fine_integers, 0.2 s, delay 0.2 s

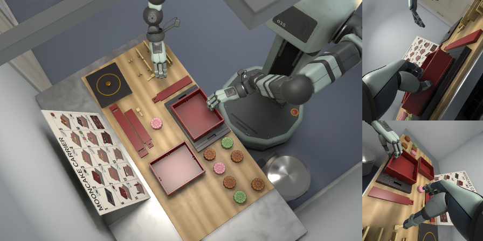R 473 -308 175, 1 0 -100, 68 73 1, 81, tips 13 -10 103, 18 89 104, 3 90 105, -11 90 102. L 440 -79 67, 50 -20 -84, -71 46 -53, 10, tips 15 -31 104, 18 -56 104, 3 -52 103, -10 -50 103. Base. Camera 886 192 1351, -23 -24 -94, -66 75 -3
47338,-30758,17482,11540,29159,92,8060,1253,-1034,10329,1775,8898,10427,331,8962,10528,-1055,8990,10218,43959,-7885,6730,-13305,23659,-6214,1005,1506,-3139,10440,1787,-5594,10427,251,-5214,10306,-1048,-4963,10294,0,0,0

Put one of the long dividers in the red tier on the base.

47334,-30767,17494,11540,29159,91,8060,1251,-1032,10330,1776,8897,10428,329,8961,10529,-1056,8988,10219,43973,-7896,6741,-13304,23651,-6223,2599,1263,-2092,10446,1789,-6105,10520,348,-5766,10498,-1048,-5863,10194,3,0,1
